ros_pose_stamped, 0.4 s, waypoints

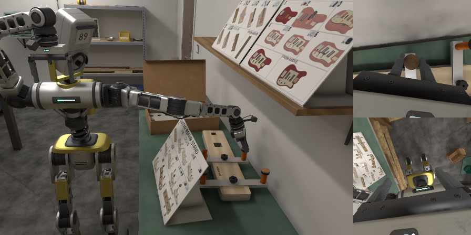R 278 18 512, 0 0 -100, 0 -100 0, 110. L 176 845 122, 15 41 -90, 94 -34 0, 37. Base. Camera 1202 332 783, -90 13 -42, 13 99 4
right_pose: {position: {x: 0.2776, y: 0.0179, z: 0.5121}, orientation: {x: -1.000, y: 0.000, z: 0.000, w: 0.002}}
right_gripper: {position: 0.1100}
left_pose: {position: {x: 0.1763, y: 0.8453, z: 0.1219}, orientation: {x: -0.798, y: -0.559, z: -0.183, w: 0.131}}
left_gripper: {position: 0.0366}
base: {forward: 0.0000, left: 0.0000, turn_left: 0.000}

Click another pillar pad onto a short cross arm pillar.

right_pose: {position: {x: 0.2784, y: 0.0216, z: 0.5120}, orientation: {x: -1.000, y: 0.001, z: 0.000, w: 0.000}}
left_pose: {position: {x: 0.1771, y: 0.8473, z: 0.1107}, orientation: {x: -0.799, y: -0.560, z: -0.179, w: 0.129}}
left_gripper: {position: 0.0001}
